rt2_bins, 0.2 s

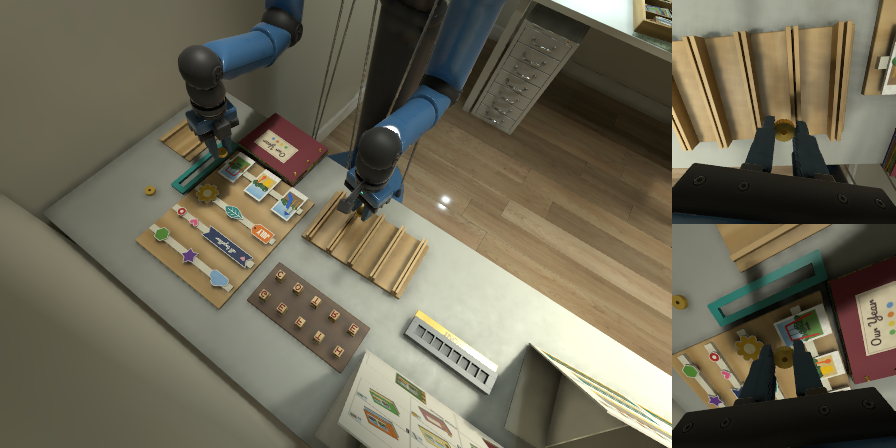R 479 -93 113, 6 -2 -100, -99 13 -6, 24. L 353 252 85, 0 0 -100, -12 -99 0, 24. Base. Camera 729 433 788, -39 -25 -89, -67 74 8

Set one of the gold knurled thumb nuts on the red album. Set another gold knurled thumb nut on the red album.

0 112 145 127 126 126 188 255 128 128 128 128 128 128 254 128 128 128
